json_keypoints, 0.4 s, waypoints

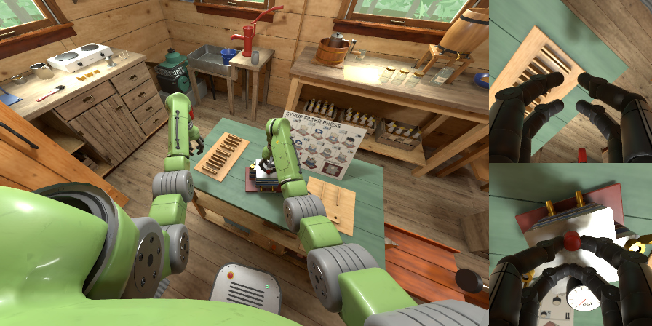R 592 12 159, 0 0 -100, 3 100 0, 11, tips 19 -11 145, 18 16 145, -18 3 145, -18 -6 146. L 563 382 220, 0 0 -100, -46 89 0, 14, tips 18 15 146, 18 -15 146, -18 -15 147, -18 15 147. Base. Camera 106 20 834, 58 14 -80, 24 -97 0
{"right": {"points": [592.4, 12.0, 279.1, 591.7, -3.4, 159.0, 592.5, 28.0, 159.1], "thumb": [18.6, -11.5, 145.4], "index": [18.4, 15.9, 144.9], "middle": [-18.4, 2.9, 145.5], "ring": [-18.4, -6.2, 145.5]}, "left": {"points": [563.0, 381.7, 339.9, 555.3, 396.9, 219.9, 571.0, 366.4, 219.9], "thumb": [18.5, 15.0, 146.3], "index": [18.4, -15.3, 146.5], "middle": [-18.4, -15.4, 146.7], "ring": [-18.4, 14.6, 146.7]}, "base": [0.0, 0.0, 0.000]}

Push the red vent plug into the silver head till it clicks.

{"right": {"points": [593.7, 14.2, 278.6, 593.1, 4.5, 158.6, 593.6, 24.5, 158.7], "thumb": [18.6, 17.4, 128.4], "index": [18.4, -25.0, 119.0], "middle": [-18.4, -37.0, 112.5], "ring": [-18.4, 33.6, 113.6]}, "left": {"points": [563.3, 381.7, 339.8, 555.5, 396.8, 219.8, 571.2, 366.3, 219.8], "thumb": [18.5, 14.4, 146.3], "index": [18.4, -16.0, 147.0], "middle": [-18.4, -15.1, 146.6], "ring": [-18.4, 14.5, 146.0]}, "base": [-0.1, 0.1, 0.000]}
